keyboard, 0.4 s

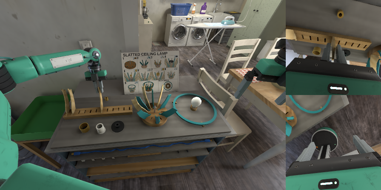R 379 266 278, 0 100 0, 97 0 -24, 110. L -262 460 541, 4 95 -31, 100 -1 10, 17. Base. Head 14 42. Camera 604, 0 67 74, 100 0 0

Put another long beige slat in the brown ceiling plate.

L> e1 x17
